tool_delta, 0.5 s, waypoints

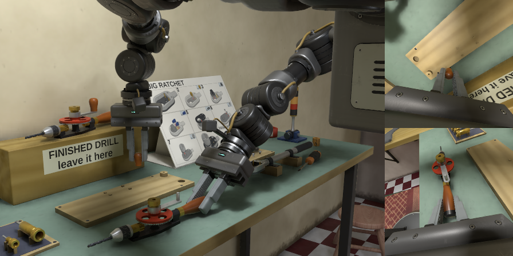R 13 308 749, -55 65 -53, -69 1 72, 24. L -125 254 908, 0 100 1, -100 0 3, 18. Camera 1033, 0 20 98, 100 0 0

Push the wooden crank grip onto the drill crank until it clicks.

R500499500499500499491 L572461452500500534491
